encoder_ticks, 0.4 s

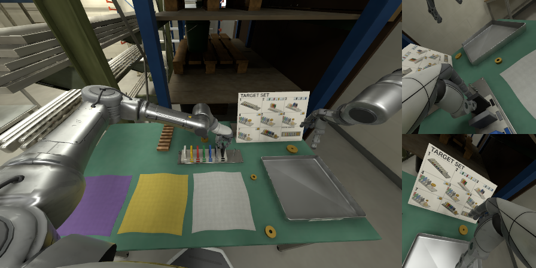R joints 69 86 -62 111 -111 66 -124, 594 -345 253, 0 0 -100, 99 -14 0, 104, tips 9 -10 133, 25 112 135, 7 113 135, -11 113 131. L joints 78 42 -90 105 76 -32 7, 611 -23 94, 1 -4 -100, -24 97 -4, 0, tips 17 -39 134, 17 -60 135, 7 -49 68, -11 -46 60. Torso joints 731. Base. Head 10 44. Camera 137 13 634, 70 13 -70, 18 -98 0
2833,3031,1340,3315,786,2794,634,104,9,-10,133,25,112,135,7,113,135,-11,113,131,2932,2530,1026,3245,2915,1685,2122,0,17,-39,134,17,-60,135,7,-49,68,-11,-46,60,731,0,0,2048,2163,2549

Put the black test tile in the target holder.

2833,3031,1340,3315,786,2794,634,104,9,-10,133,25,112,135,7,113,135,-11,113,131,2921,2525,1024,3238,2903,1690,2123,0,21,-55,129,20,-44,129,7,-49,68,-11,-46,61,731,0,0,2048,2162,2551
